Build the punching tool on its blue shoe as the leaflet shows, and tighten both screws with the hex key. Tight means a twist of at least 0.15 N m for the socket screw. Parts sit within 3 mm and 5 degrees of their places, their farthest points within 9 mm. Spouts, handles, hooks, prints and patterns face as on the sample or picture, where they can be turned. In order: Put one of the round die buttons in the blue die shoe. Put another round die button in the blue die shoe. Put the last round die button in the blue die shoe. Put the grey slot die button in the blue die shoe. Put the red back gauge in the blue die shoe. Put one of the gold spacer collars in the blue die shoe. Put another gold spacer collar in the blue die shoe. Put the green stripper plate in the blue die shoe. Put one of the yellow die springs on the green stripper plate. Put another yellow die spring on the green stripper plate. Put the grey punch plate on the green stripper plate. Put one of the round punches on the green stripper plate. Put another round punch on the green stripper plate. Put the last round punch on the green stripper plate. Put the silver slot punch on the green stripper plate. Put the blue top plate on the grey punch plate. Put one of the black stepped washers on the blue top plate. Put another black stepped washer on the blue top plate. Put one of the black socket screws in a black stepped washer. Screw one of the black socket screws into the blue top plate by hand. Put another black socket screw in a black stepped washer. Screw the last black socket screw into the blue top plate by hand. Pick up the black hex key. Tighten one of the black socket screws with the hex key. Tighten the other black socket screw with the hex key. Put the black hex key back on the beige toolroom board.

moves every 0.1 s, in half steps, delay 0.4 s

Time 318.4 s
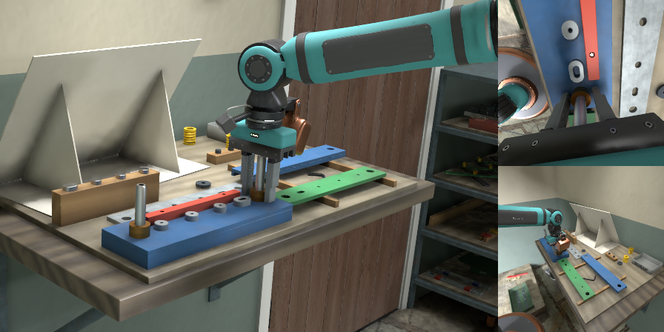C517 R512609570500600500420500560039

R503426498
R503398498
R502378499
R504378502
R513396510
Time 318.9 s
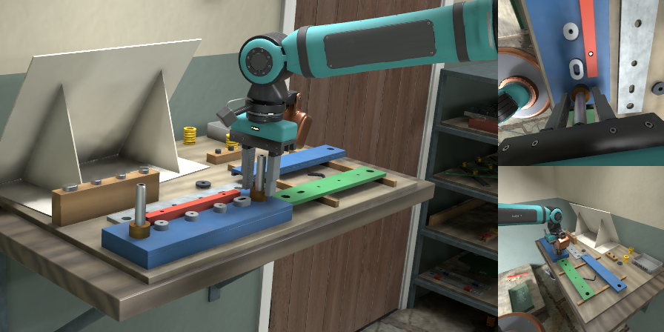C517 R513603570500600500420500561039

R528422524500502500500
R551464547500504500500
R572500568500506500531
R587526582500508500500
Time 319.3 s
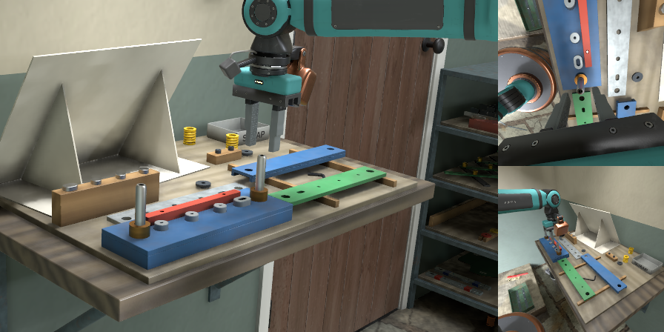C517 R513582570500600500420500561039

R590534587500508500500
R589538587502508499500
R588538586502508499500
R583538581503508500500
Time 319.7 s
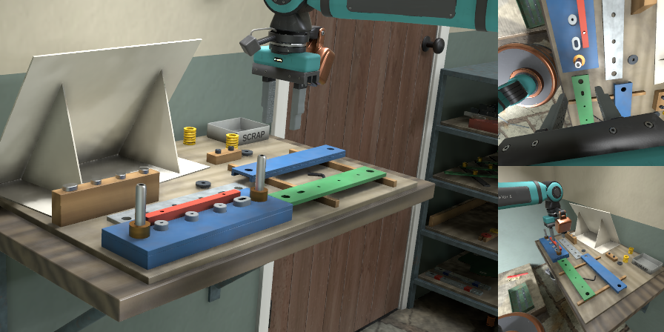C517 R524579582500600499423500563070

R576534574503506500500
R560526557501504499500
R540516537501504499500
R521508519
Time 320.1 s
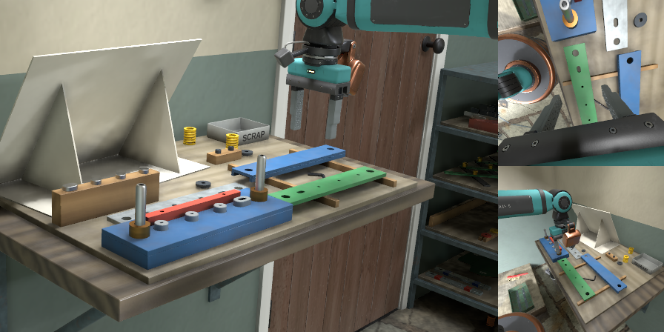C517 R540587598499600499426500567070

hold
hold
hold
R501512499
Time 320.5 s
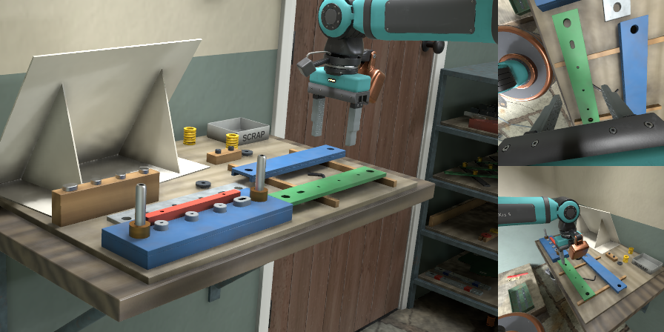C517 R548591606499600499428500569070

R501530499
R501560499
R501582499
R503588497
R503580497
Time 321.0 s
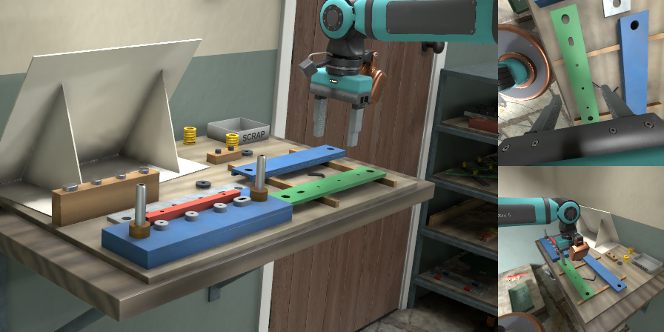C517 R549592606500600500428500569070

R503560497
R501540499
R501518499
hold
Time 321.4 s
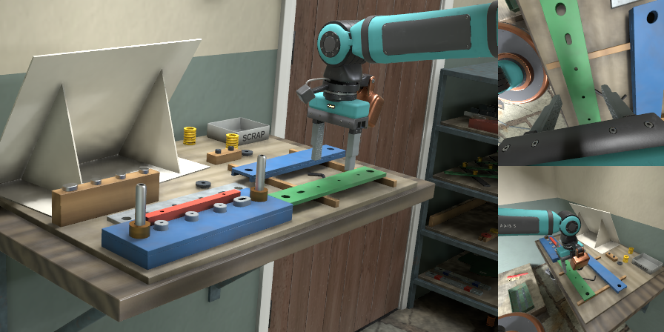C517 R549607606500600500428500569070

hold
R501496499501500499460
R501498499500500500460
R501498499500500500460
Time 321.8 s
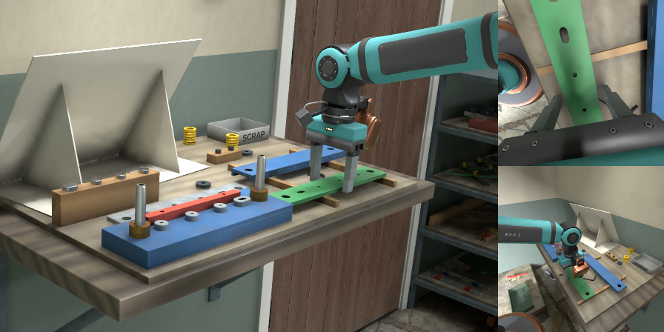C517 R549614606500600500428500569070

R501498499500500500490
R501498499500500500490
R501498499500500500490
hold
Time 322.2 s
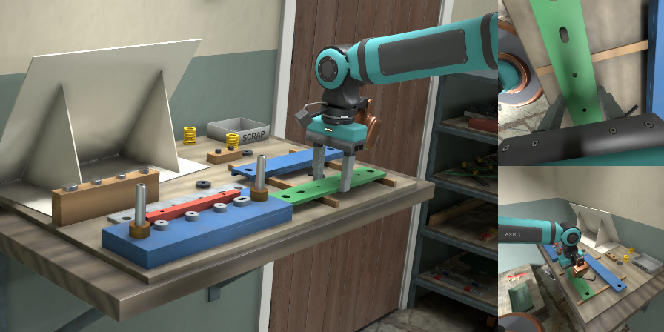C517 R549614606500600500428500569056

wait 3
R499482499
R499462499500498500500
R497424494500494500500
R497398489501488501500
R491392478501478501500
R486410469500466500500
R482436466500460500500
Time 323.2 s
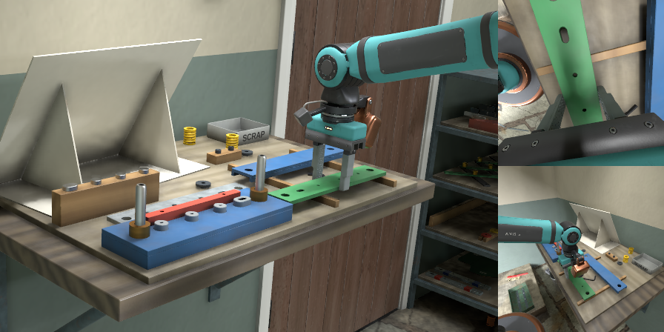C517 R549611606500600500427500568056

R481458464500458500500
R481470465500460500500
R480478463500460500500
R481482462500460500500
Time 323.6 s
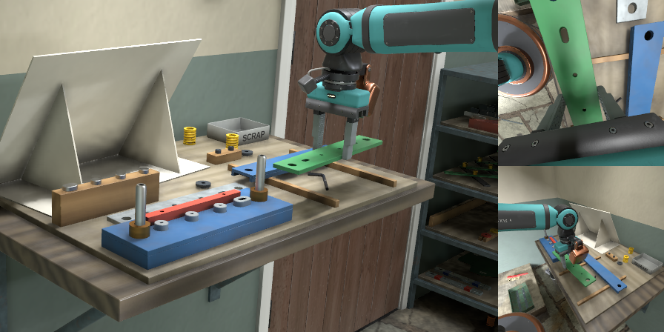C517 R547594602500600500417500555056

R482486462501458502500
R481486464501458502500
R480488463498458500500
R481486464498458500500
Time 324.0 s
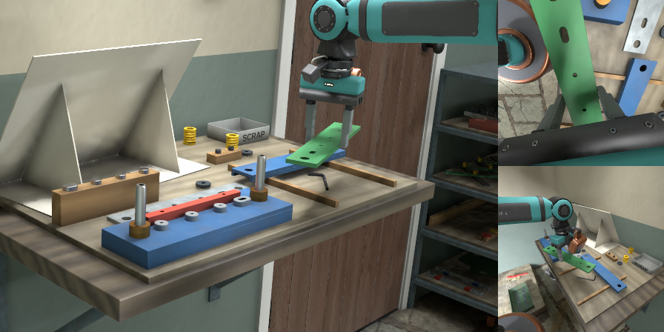C517 R543590595501600500405500531056

R481486463500458500500
R482486464500460502500
R481486462500460500500
R481488463500460500500
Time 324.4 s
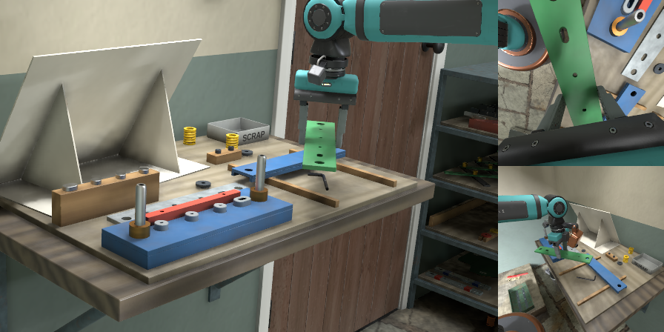C517 R539589589500600500400500503056

R481488463500458500500
R482486462499458502500
R481486463499458502500
R481486463500460500500
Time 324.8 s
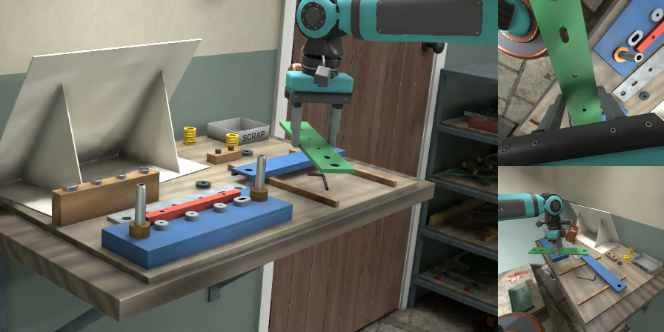C517 R535588582500600500403500476056

R483486464500460500500
R481486462500458500500
R483486463499458502500
R481486463499458502500
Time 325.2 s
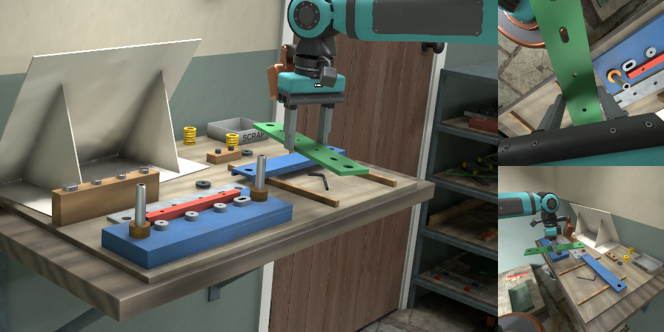C517 R531587575500600500414500450056

R482486463500460500500
R481486464500460500500
R482486464500460500500
R481488465498458501500
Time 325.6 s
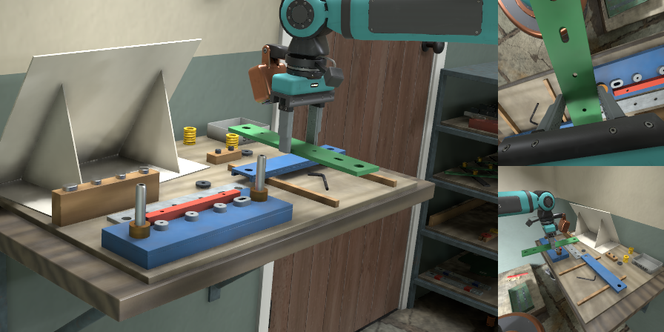C517 R527586569500600500431500428056

R482488464500458500500
R481488462500458500500
R482486462500460500500
R482486464499460503500
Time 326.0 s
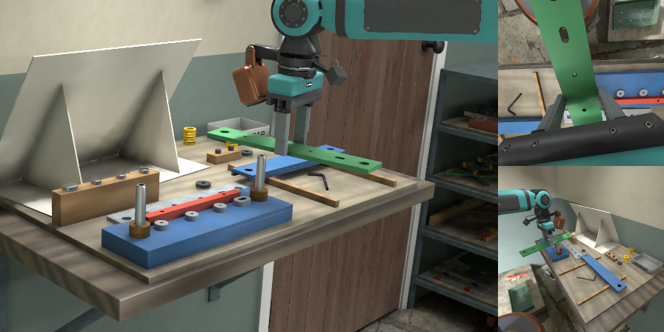C517 R523585562500600500453500412056

R482486463500460502500
R481486465500458500500
R482486464500458500500
R481486465498458500500
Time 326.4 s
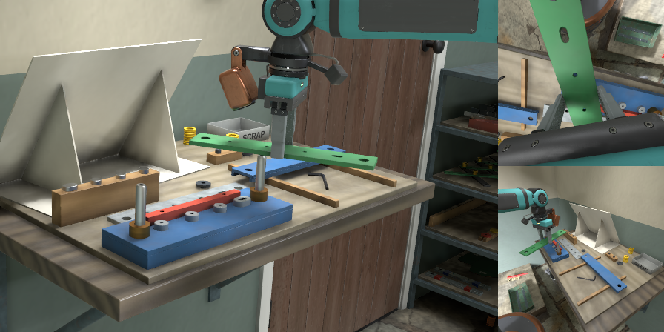C517 R519584555501600500479500402056

R483486461500460500500
R484486462500460500500
R482486462500458500500
R482488465500458502500
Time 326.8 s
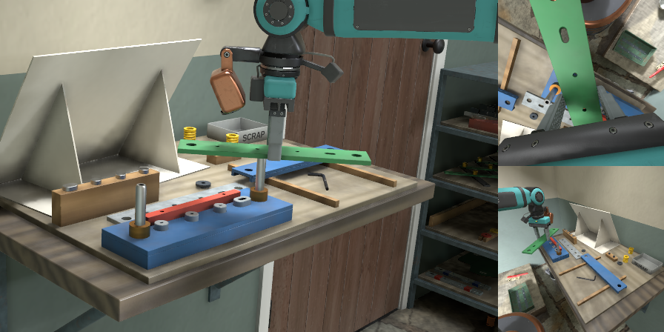C517 R515583549500600500507500400056

R482488465499458502500
R483490463500460500500
R483492463500460500500
R481498464500460500500
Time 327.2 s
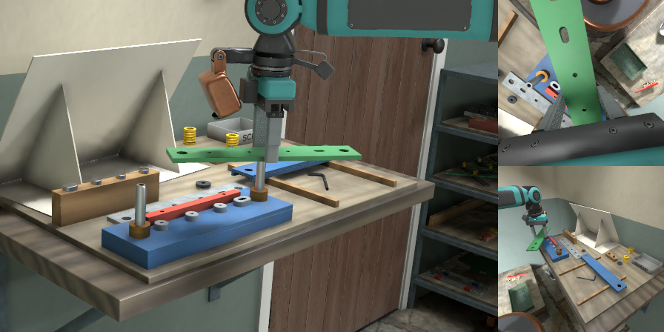C517 R512582542500600500534500406056

R484502466499460502500
R488510473500468500500
R492514479500480500500
R497510489500490500500
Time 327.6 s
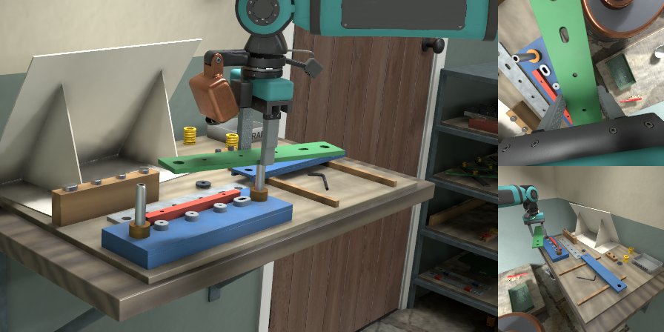C517 R508582535500600500558500419056

hold
hold
hold
hold
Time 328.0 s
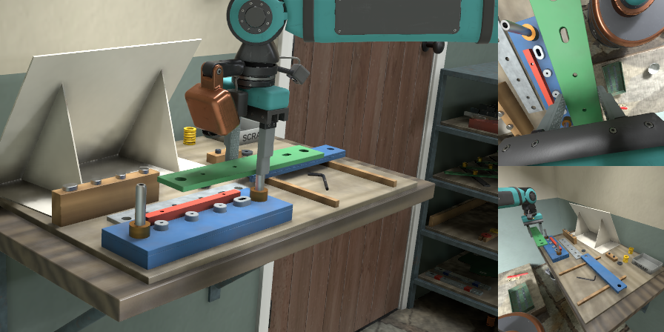C517 R505586531500600500573500431056

hold
hold
hold
hold
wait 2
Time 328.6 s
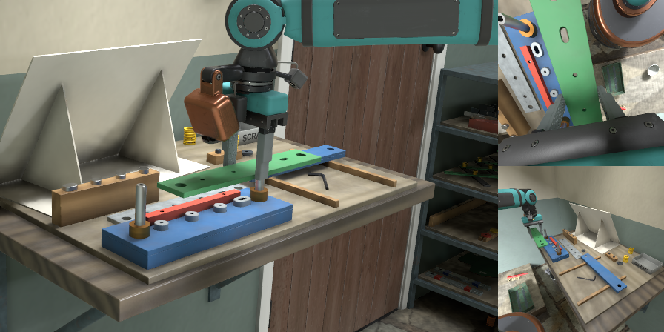C517 R505586530500600500573500432056

R494492508
R482494519
R463496537
R449496548
R441496554
R444496552500500500500
R459498541
R475498526
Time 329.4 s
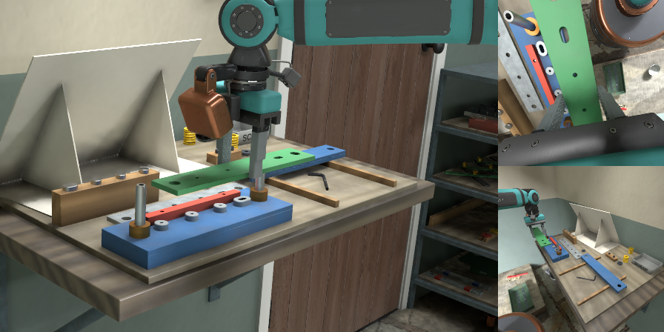C517 R501587535500600500573500432056

R488498511
R497498503
R503500500
R503500500
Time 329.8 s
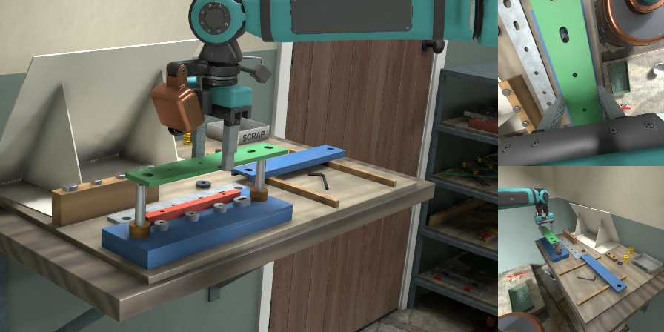C517 R491588544501600500573499432056

R504498499
R501496499
R503498497
R501500499
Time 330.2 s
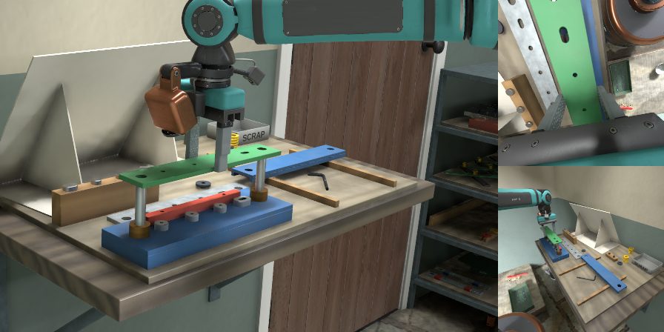C517 R490589545500600500573500432056

R504502499
R503502500
hold
hold
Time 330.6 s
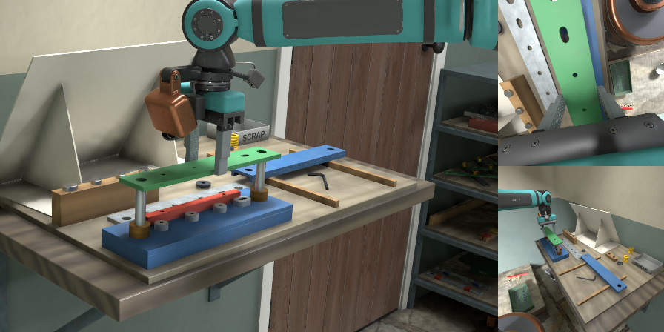C517 R490590545500600500573500432056

R501492499
hold
hold
R501504499
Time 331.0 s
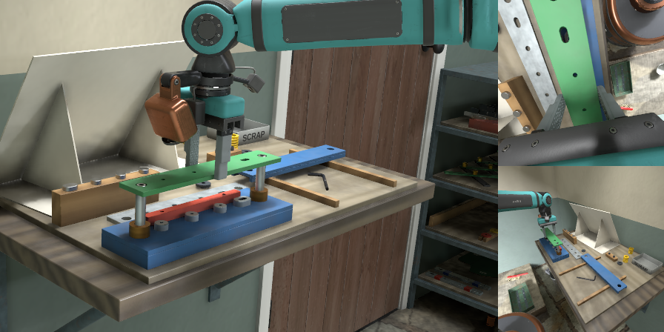C517 R490592545500600500573500432056

R503518500
R503538500
R503548500
R503546500
R504532499
R504518499
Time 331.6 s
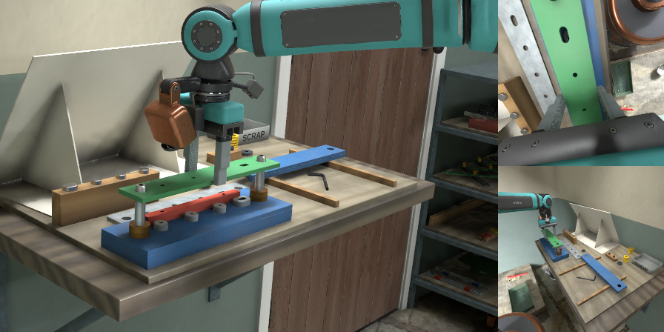C517 R489596545500600500574500432056

R503510500
hold
R501496499
hold
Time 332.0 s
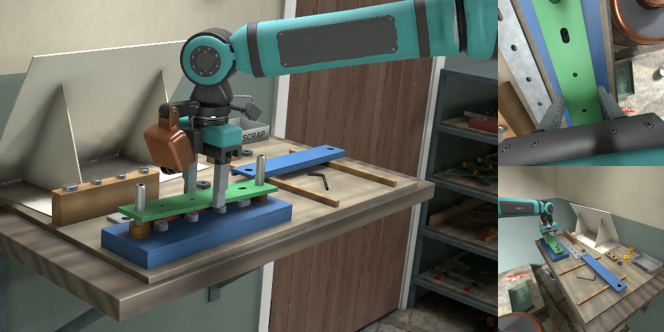C517 R490604545500600500573500432056

hold
R501502499500500500510
R501502499500500500508
hold
hold
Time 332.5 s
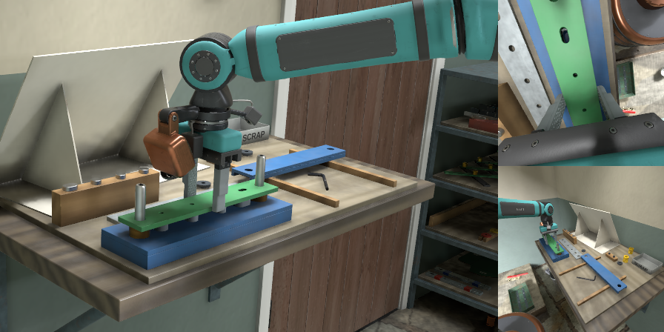C517 R490605545500600500573500432056

R504488499
R504472499
R504450504499502501500
R506432516500506503500
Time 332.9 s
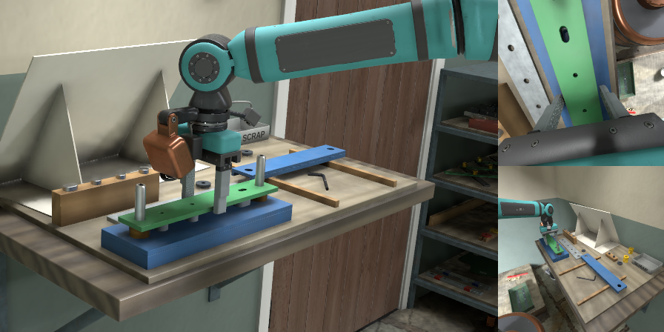C517 R489606545501600500573500432064

R514436542500514506500
R525456576498524507500
R534482605497534511479
R538498619498538511500
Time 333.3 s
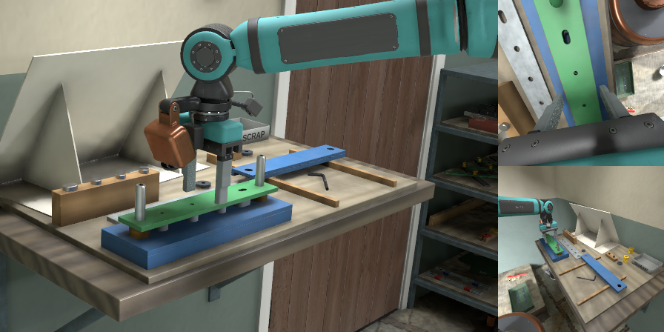C517 R490599546500600500573500431064

R539506620497540513500
R537508620498540513500
R537508622499540513500
R539508623498540512500
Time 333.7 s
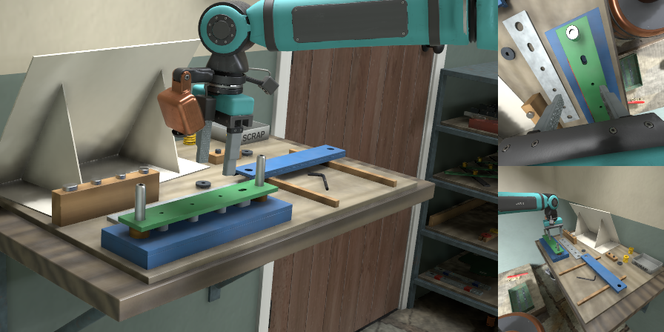C517 R495593563494600498558502419064

R539510623499540513500
R536510625500540513500
R533510625498540512500
R526508627499542512500
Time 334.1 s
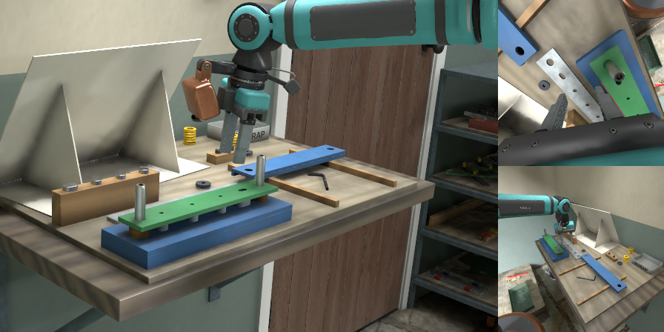C517 R501595585485599499535504407043

R517510629500542512500
R508508629501542512500
R496510630502544514500
R485508631501544514500
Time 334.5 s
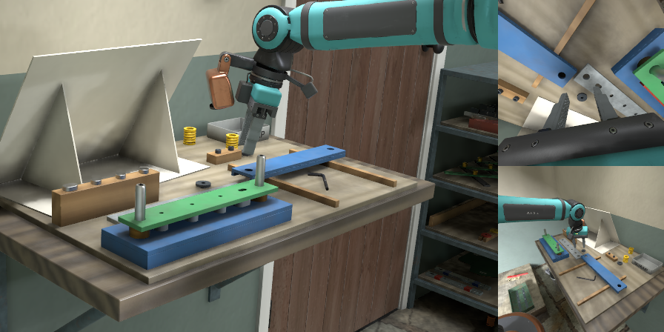C517 R507597609477597501510504401043

R474510628502542514500
R462508625502542512500
R450508620503542512500
R437508615504540513500
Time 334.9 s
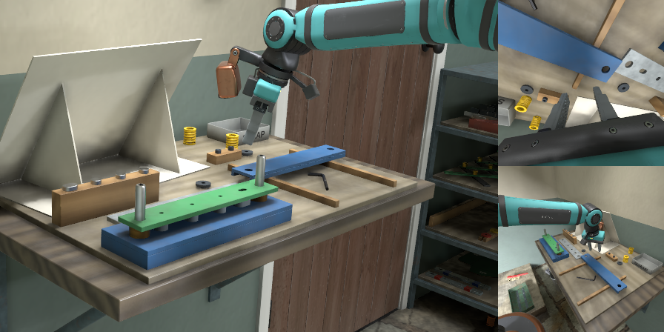C517 R507599633471595508482503402043

R429508611505538513500
R419508603505536511500
R415506593506534510500
R413506584505530508500
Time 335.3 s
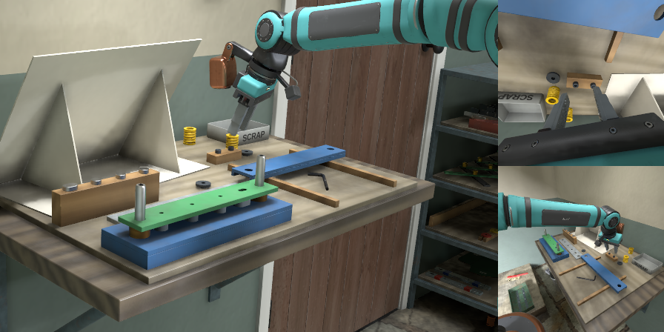C517 R498601655467593517457501410043

R427502567506524508500
R445502546505516506500
R468498524504510505500
R487498509
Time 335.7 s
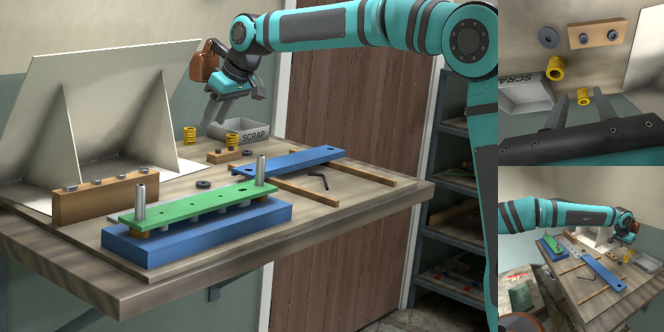C517 R483603674466590527438500421043

hold
hold
R499510499
R496522498
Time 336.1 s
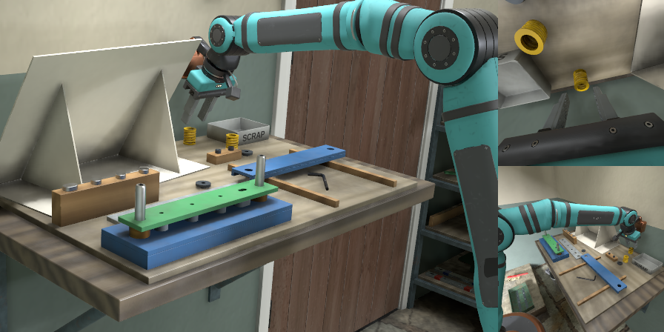C517 R475603680466589531432500427043

R497532500
R501532499
R503528497
R501522499
R501514499
